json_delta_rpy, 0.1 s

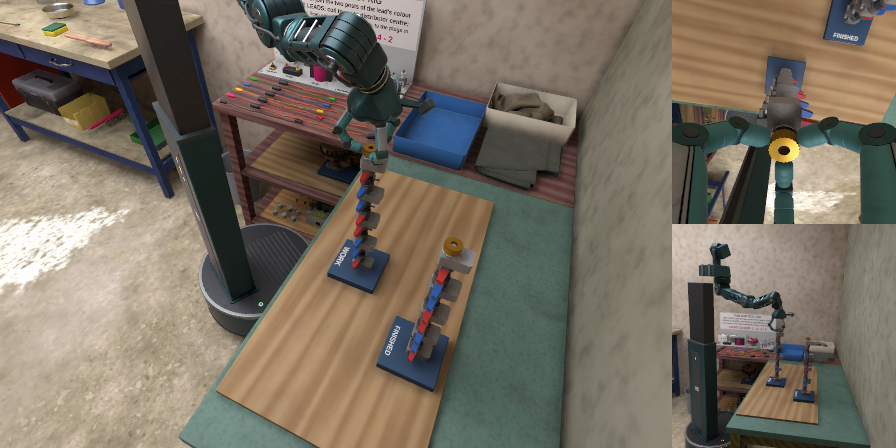R 102 -582 390, 0 0 -100, -99 -16 0, 30, tips 0 -23 136, 20 11 136, -20 12 136. Base. Camera -300 -1049 842, 39 56 -73, 83 -56 2

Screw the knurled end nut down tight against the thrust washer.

{"arm": {"rotation": {"roll": 0.0, "pitch": -0.1, "yaw": -0.5}, "grip": 0.15, "thumb": {"thumb_x": 0.0, "thumb_y": 2.5, "thumb_z": -0.2}, "index": {"index_x": -2.5, "index_y": -1.0, "index_z": -0.5}, "middle": {"middle_x": 2.2, "middle_y": -1.3, "middle_z": -0.2}}}
